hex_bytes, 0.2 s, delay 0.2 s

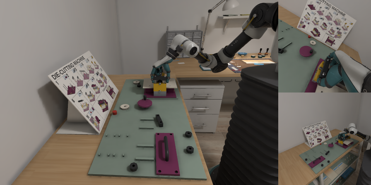R 101 344 842, -1 98 -18, -100 0 9, 40, tips 16 10 124, 15 85 125, 7 45 62, -10 43 56, -22 41 51. Base. Camera 455, -2 44 90, 100 4 0

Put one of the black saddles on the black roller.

8008008008008008006BD8007D78008008298008007F08488017ED8357F77F6833800800800
